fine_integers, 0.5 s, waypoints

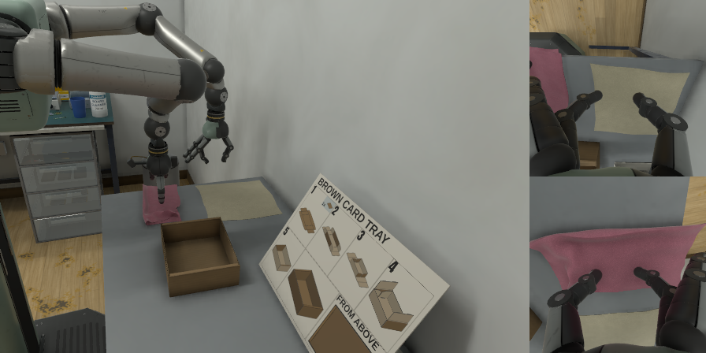R 386 70 39, 0 2 -100, 11 99 2, 46, tips 0 -33 145, 23 101 131, 0 31 146, -23 103 129. L 592 133 116, 0 0 -100, 100 -7 0, 45, tips 0 32 145, 23 -102 129, 0 -30 146, -23 -102 129. Base. Camera 228 -1029 670, 39 80 -45, 91 -40 8
38580,7019,3927,-1741,-31352,-252,4645,0,-3276,14509,2303,10067,13096,0,3139,14647,-2303,10266,12886,59185,13299,11604,23005,21389,-16,4483,0,3208,14500,2303,-10228,12938,0,-3045,14649,-2303,-10248,12935,0,0,0

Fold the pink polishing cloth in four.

38626,7019,1946,-1780,-31344,-313,4589,0,-3243,14506,2303,10355,12896,0,3111,14646,-2303,10273,12878,59202,13278,11617,23009,21393,-11,4492,0,3222,14494,2303,-10294,12950,0,-3056,14642,-2303,-10250,12954,0,-1,3
